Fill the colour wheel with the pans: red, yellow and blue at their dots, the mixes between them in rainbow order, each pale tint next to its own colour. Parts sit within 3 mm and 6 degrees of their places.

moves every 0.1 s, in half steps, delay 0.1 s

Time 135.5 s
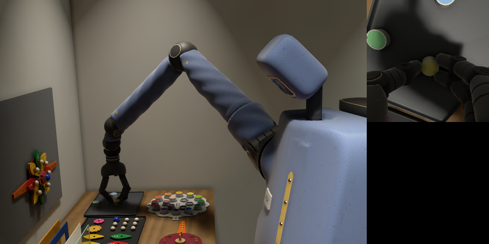C511 R421669695500600500592500539020t500479676i515521678m485522678e505510661

R525458499500492500500
R549462501500484500500
R582474504500478500500
R606484506500476500500
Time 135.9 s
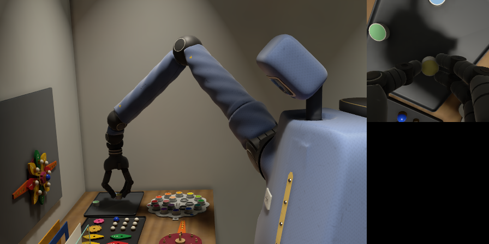C511 R426662695500600500590500544020t500479676i515521678m485522678e510504660

R621492507499476498500
R623494507499476498500
R625496506501476497500e555468497
R625498506502476499500e552468494
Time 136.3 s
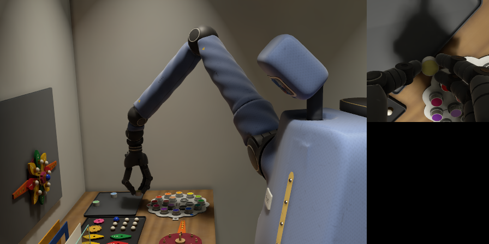C511 R449660696499600500581501559020t500479676i515521678m485522678e525495660

R625498506500476500500e550472493
R625502506499476498500
R621506507501476497500
R614512506501478497500
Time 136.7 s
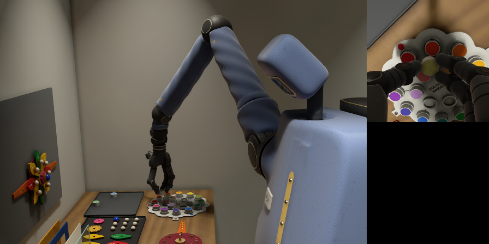C511 R475661698499600500569501572020t500479676i515521678m485522678e538487657

R594512504499478498500
R570510504499480498500
R543508502501486497500
R522506501502492499500
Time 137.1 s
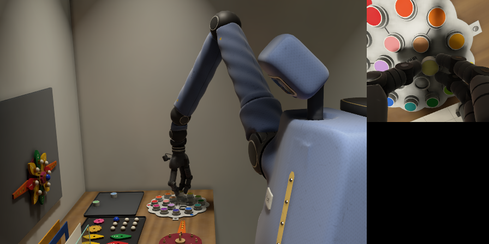C511 R495664699499600499557501582020t500479676i515521678m485522678e545484656

R508502498500496500500
hold
hold
hold
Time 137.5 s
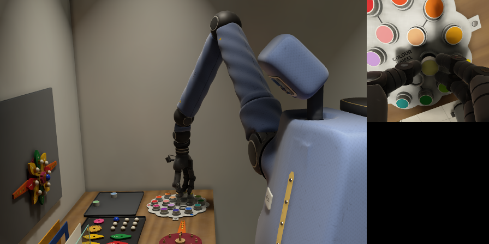C511 R497665699500600499553501585020t500479676i515521678m485522678e545484657

R501502497
R501506497
R501512497
R501514497
R503514498
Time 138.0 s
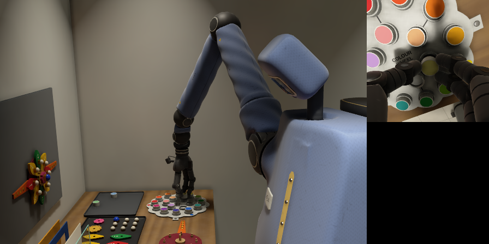C511 R497667699500600499553501585020t500479676i515521678m485522678e544485658

R502510499
hold
hold
hold
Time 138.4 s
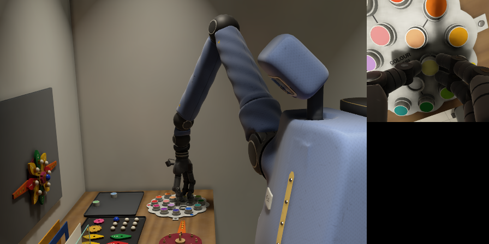C511 R497669699500600499553501585020t500479676i515521678m485522677e543487659

R503496498t500503499i500497499m500497499
R503494498t500499500i500499500m500499500
R502488499t500498500i500502500m500502500
R501482497t500498500i500503500m500503500
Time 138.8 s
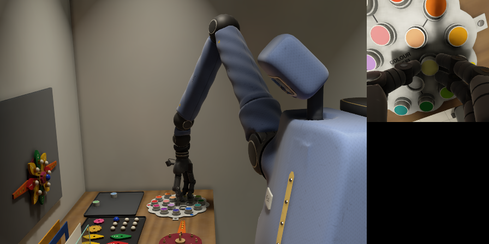C511 R497669699500600499553501585022t500477676i515521678m485522678e544487659

R496474498t500498500i500504500m500504500
R485468498t500498500
R456468496500498500500t500497500m500501500
R425474496
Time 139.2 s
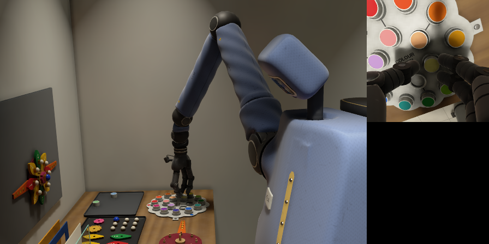C511 R494664698500600500553501585028t500475676i515525678m485526678e544484657

R395486496500496500500t500498500
R379494493e431534509
R372498493500498500500e424538509
R372496493501498502500e425540508
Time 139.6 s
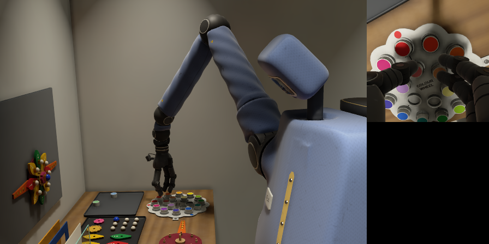C511 R472662698501600499551500586030t500473676i515526678m485526678e534487656

R374496492501496502500
R374496492
R373494495499498503500
R372496493499496503500
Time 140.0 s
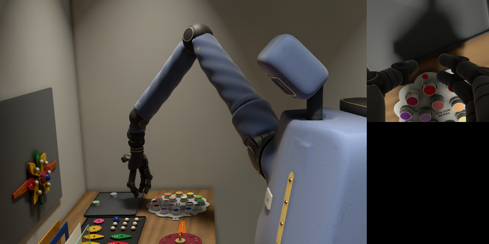C511 R445662697501600500550500587030t500473676i515526678m485526678e518494656

R373498495
R375500494501498502500
R377502493501498502500
R385504492502496503500
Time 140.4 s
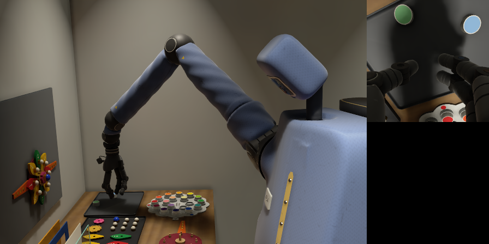C511 R414663696501600499548500588030t500473676i515526678m485526678e496506652

R408506495500496504500
R432504496
R461502498499498503500
R482500497501498502500
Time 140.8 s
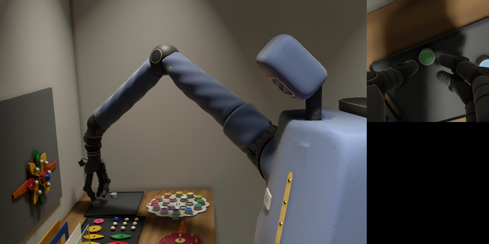C511 R399664696501600499546501589030t500473676i515526678m485526678e487512649

R496498498
hold
hold
hold
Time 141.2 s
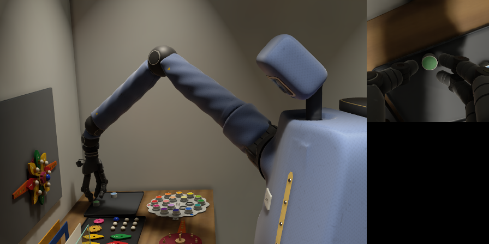C511 R397665696500600499546500589030t500473676i515526678m485526678e485514648

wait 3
R504502500
R506508499
R506516499
R504518500
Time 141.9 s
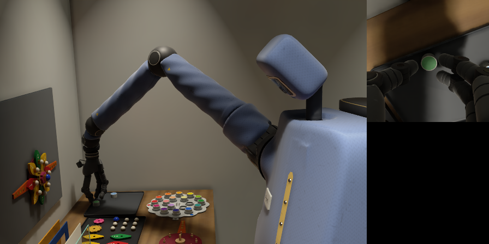C511 R398666696500600500546500589030t500473676i515526678m485526678e485514649

R502516499
R502510499
R503504498
hold
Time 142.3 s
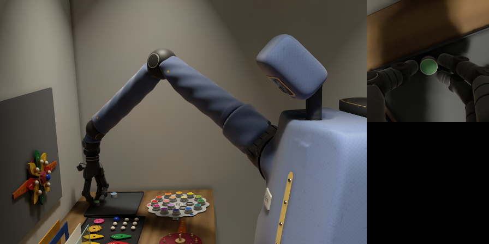C511 R398670696500600500546500589030t500473676i515526678m485526678e484517649

hold
hold
Rt500505500i500496500m500496500
hold
Rt500505500i500496500m500496500
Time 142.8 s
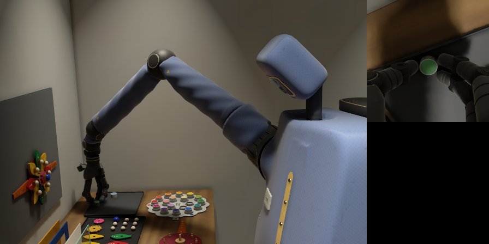C511 R398670696500600500546500589029t500474676i515525678m485525678e484517650

Rt500505500i500496500m500496500
Rt500499500i500499500m500496500
Rt500502500m500499500
Rt500505498i500497499m500498499
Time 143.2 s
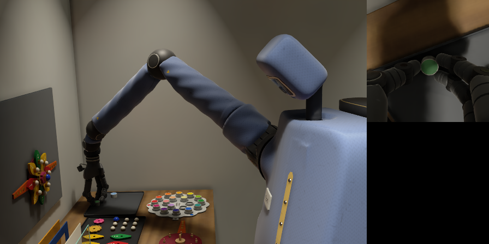C511 R398670696500600500546500589022t500477677i515522678m485521678e484517650

Rt500509497i500495498m500496498
R502492499t500507497
R502486499t500507498i500494499m500495499
R503474498m500495499
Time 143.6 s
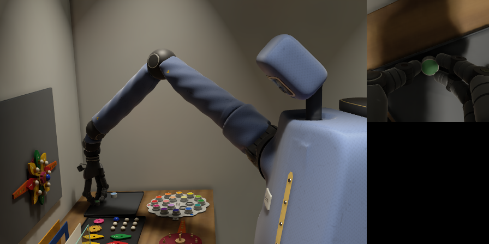C511 R398669696500600500546500589020t500479676i515521678m485521678e484516650

R505464497
R516458495i500494498
R536458494500502500500
R567466495m500494498
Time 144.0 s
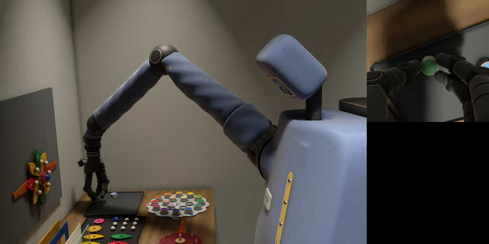C511 R400663696500600500546500589020t500479677i515521678m485521678e487512649

R599478494500502500500
R619488491500504500500t500508497
R627494489
R627498489
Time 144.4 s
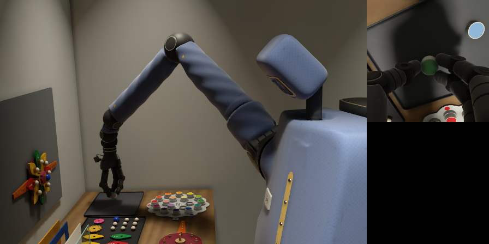C511 R421660694499600500548501588020t500479677i515521678m485521678e501502652

R627498489501502497500
R628496491501504497500
R629496490
R629496490499502498500
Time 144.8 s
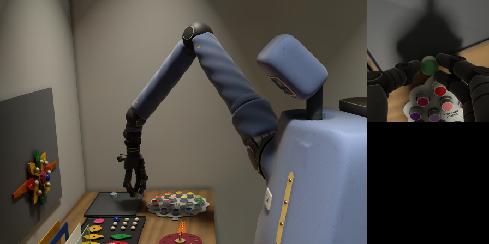C511 R447660692499600500549500587020t500479676i515521678m485521678e518493655

R629496490499502498500
R629498490499504498500e560476499
R629502490
R627504489501502497500
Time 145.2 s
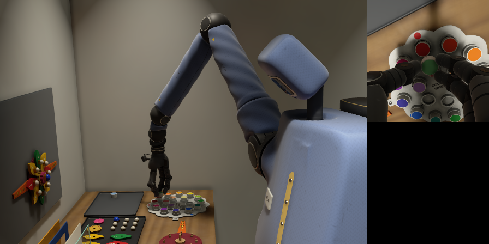C511 R474660690499600500551501586020t500479676i515521678m485521678e535485655

R620508490501502497500
R605510493499504498500e556498515
R585512493e565514531
R560512494e547518528
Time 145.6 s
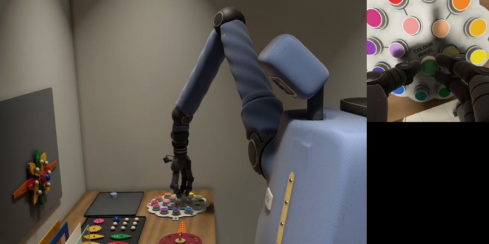C511 R497662688499600499553501585020t500479676i515521678m485521678e548481654

R533508496e517514516
R512502497
R503498498502502499500
hold
